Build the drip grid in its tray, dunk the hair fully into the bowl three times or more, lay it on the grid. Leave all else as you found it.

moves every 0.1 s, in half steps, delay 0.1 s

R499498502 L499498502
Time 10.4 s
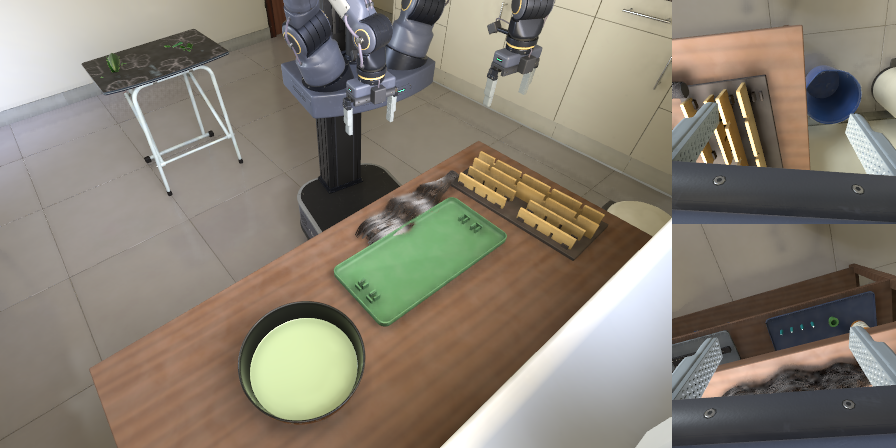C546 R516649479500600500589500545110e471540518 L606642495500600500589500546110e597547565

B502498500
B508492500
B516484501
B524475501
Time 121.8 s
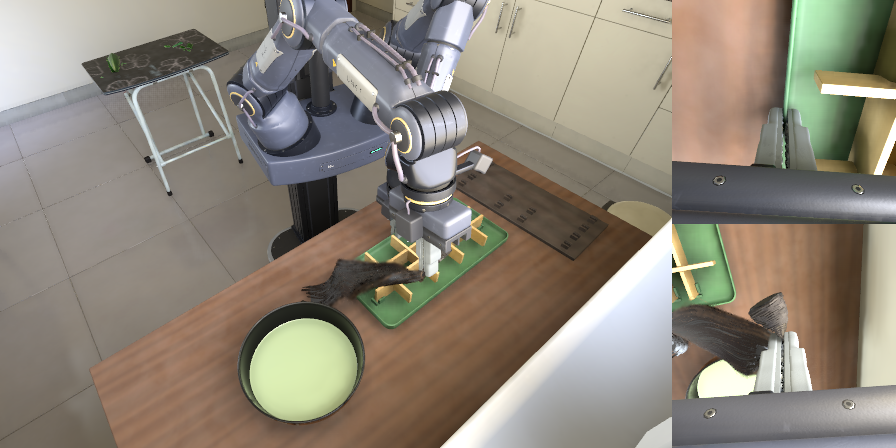C546 R531626344511598483556480420001e489561423 L530685416499600500561500421002e554563457

R507500503 L499504508500504500500
hold
hold
R499494502
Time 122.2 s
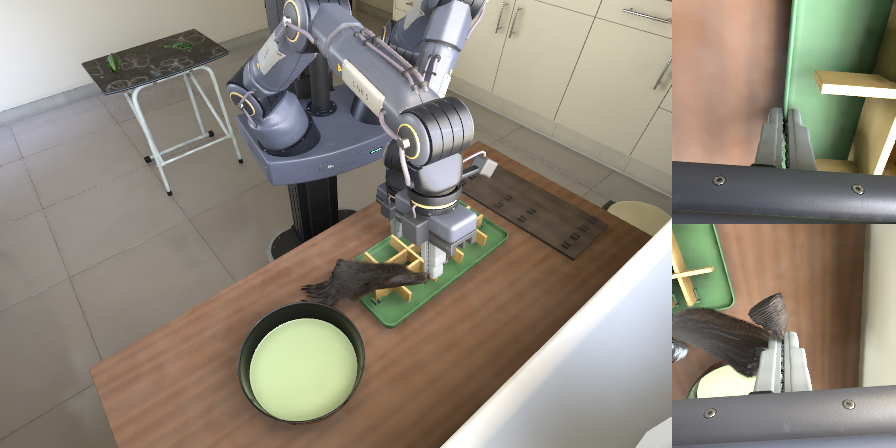C546 R533628345510598484556481419001e490562423 L530685416500600499561499421002e554563457

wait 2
R486488514499500502500
R468484528501500503500
R443476549505500504500
R422470564507500505500e459440546
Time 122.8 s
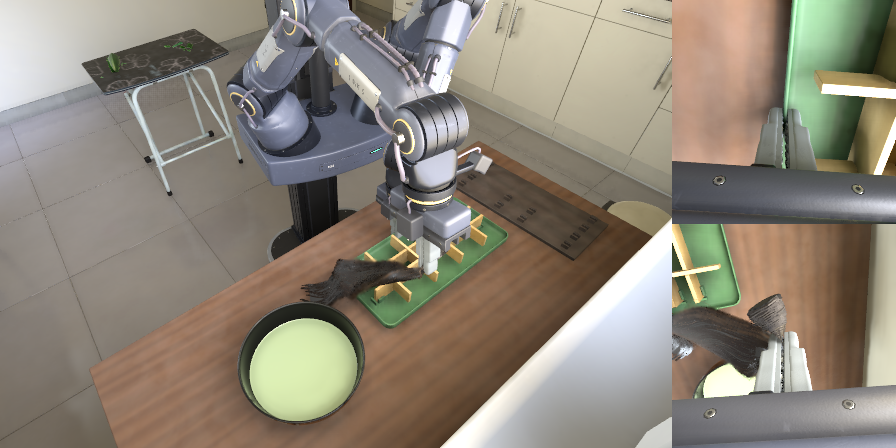C546 R530627347509598485556482419001e488559425 L530685416500600499561499421002e554563457

R414466574509498505500e452438552
R411468575510498506500
R408470576510500508500
R406470575510500508500
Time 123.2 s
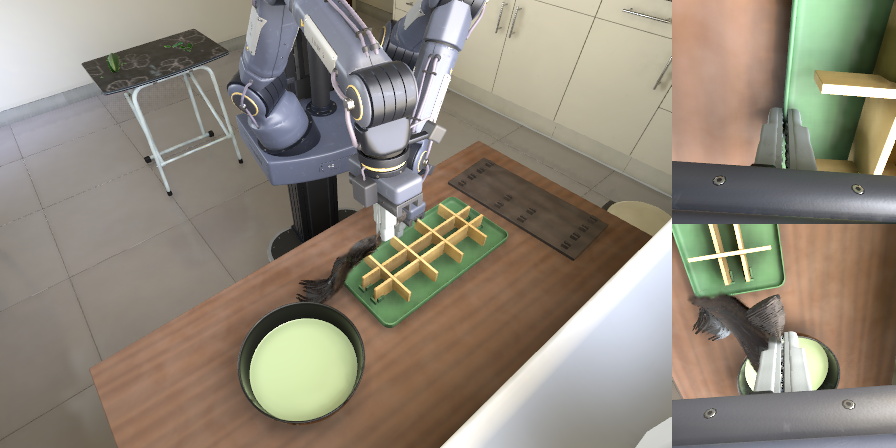C546 R514621361506599491557489418001e478546436 L530685417500600499561500421002e554563457

R400476569510500508500
R395488554508500507500
R388506534507500505500
R388522512505500504500
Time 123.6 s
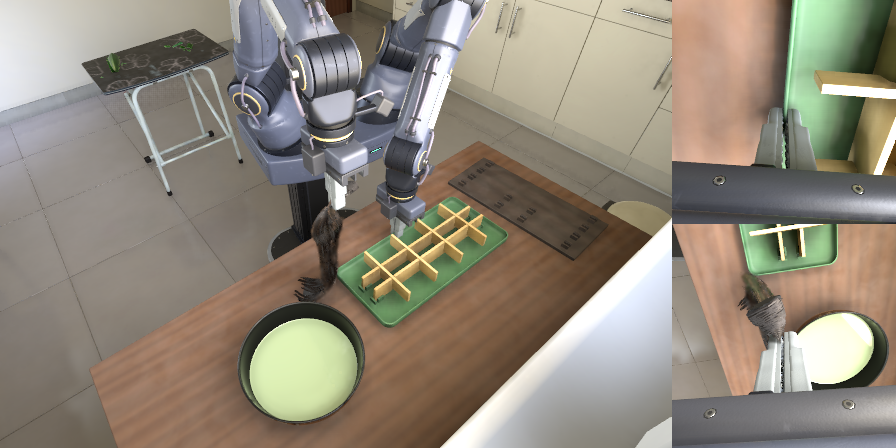C546 R494617374502600497557497418001e463537446 L530685417500600499561500421002e554563457

R390534490
R397540479
R396542475501500503500
R399544474
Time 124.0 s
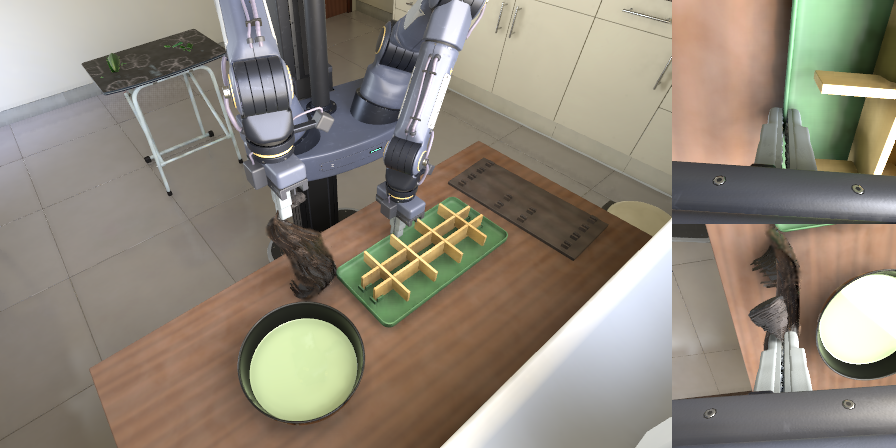C546 R471625373501600499557499418001e454537445 L530685417500600499561500420002e554563457

R399546472
R403548469
R412546466
R419548465
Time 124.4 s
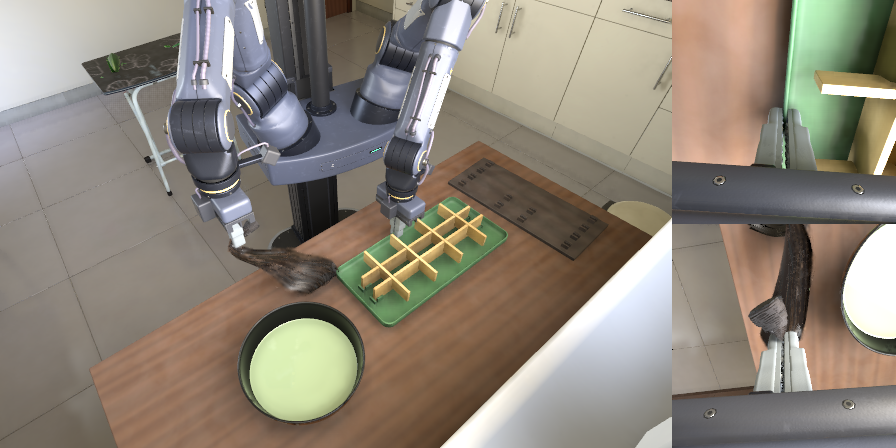C546 R448636366500600500557500418001e450541434 L530685417500600500560500420002e554563457

R427548461
R434548460
R437550457
R438552455
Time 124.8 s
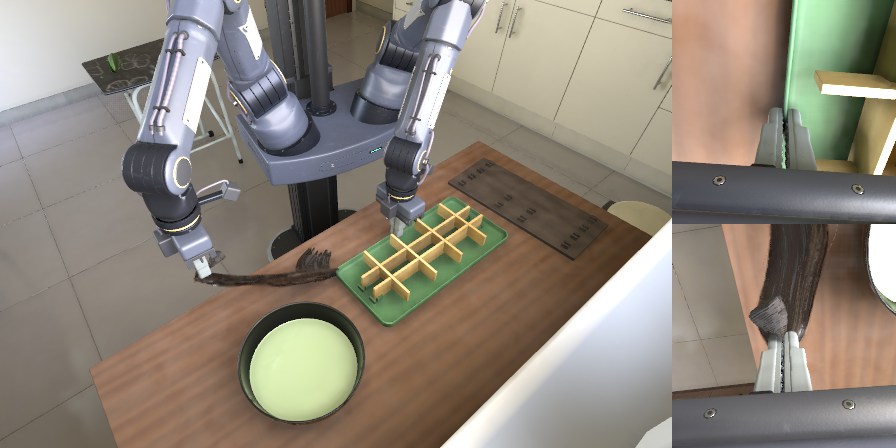C546 R435646359500600500557500418001e449547425 L530685417500600500560500420002e554563457

R438548455
R437542456495500502500
R440530460494500504500
R449518465492500503500
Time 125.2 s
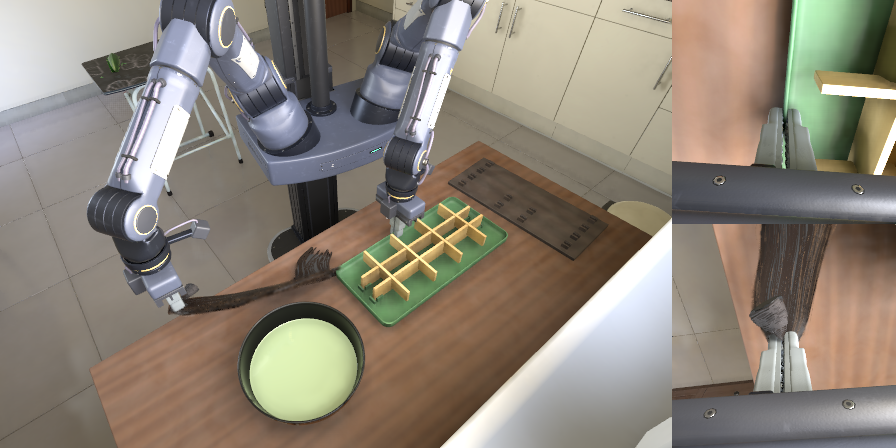C546 R420658348500600500557499418001e444560411 L530685417500600500560500420002e554563457

R449510465492502505500
R451504466490502505500
R451502466489500506500
R448500467489500506500
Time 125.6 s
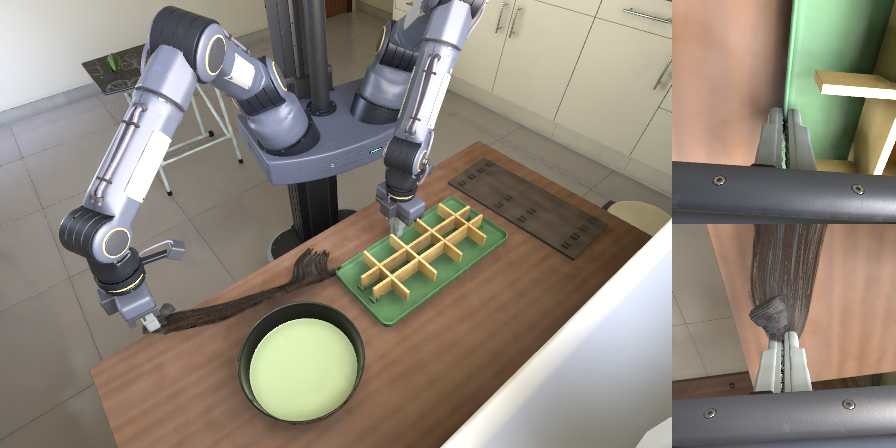C546 R412661342499600496557497418001e441564407 L530685417500600499560500420002e554563457

R448500467489500506500
R447500465489502506500
R449500465489502506500
R449500465489500506500
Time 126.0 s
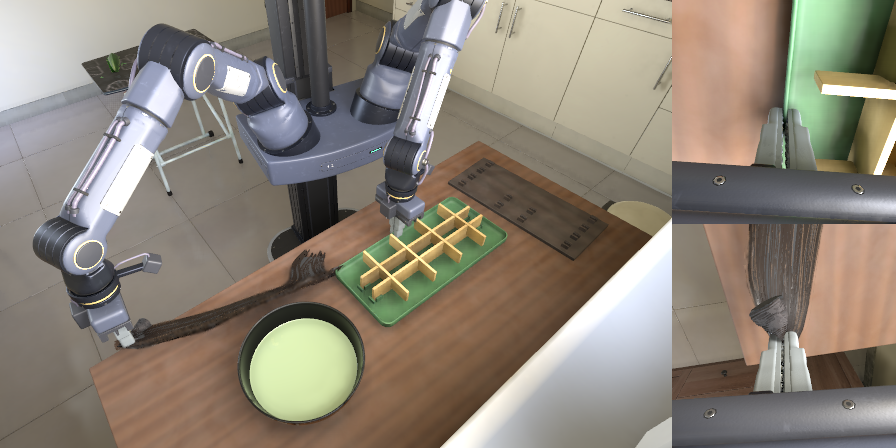C546 R402663336497599490557494418001e436570404 L530685417500600499560500420002e554563457

R447498466489500506500
R447498466489500506500
R454498469489500506500
R461498474491502507500
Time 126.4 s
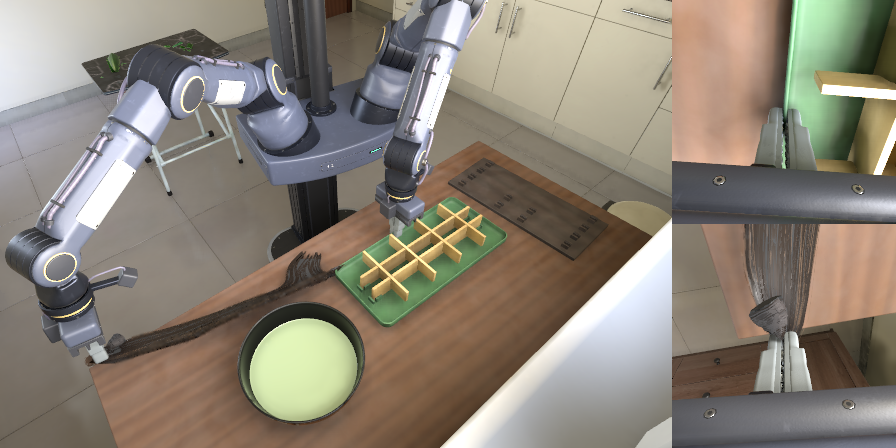C546 R392665329495599485558490419001e430576402 L530685417500600499560500420002e554563457

R475494482
R488492491
hold
hold
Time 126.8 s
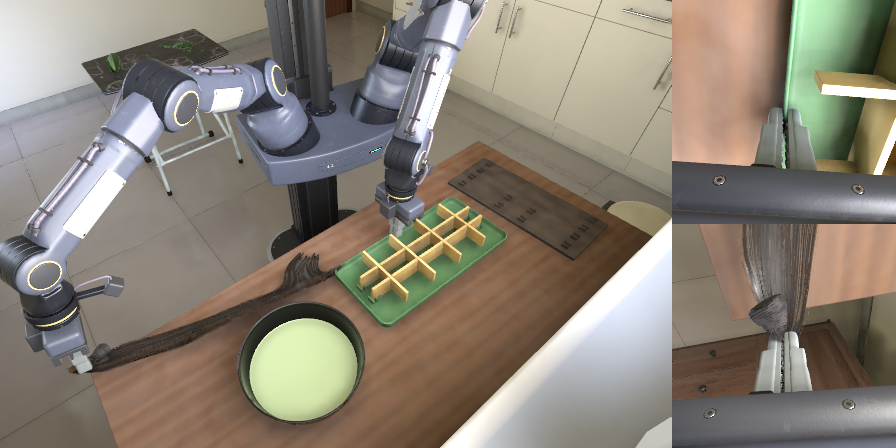C546 R387665326493598482557489419001e428580400 L530685417500600499560500420002e554563457

hold
hold
hold
R496490499497500503500
hold
hold
R497492497
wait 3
